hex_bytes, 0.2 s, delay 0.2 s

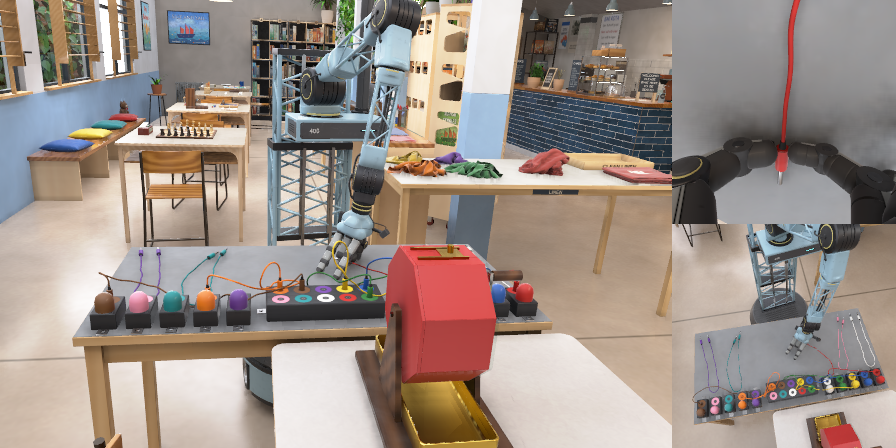R 64 611 1512, -16 98 7, -52 -2 -86, 9, tips 0 -19 157, 30 124 157, 0 14 160, -30 119 162. Base. Camera 614, 1 31 95, 100 -4 0

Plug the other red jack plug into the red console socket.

7FA7FF7C5800800800FFF8008127FA8007F080A8007ED7F98007C382E800800800
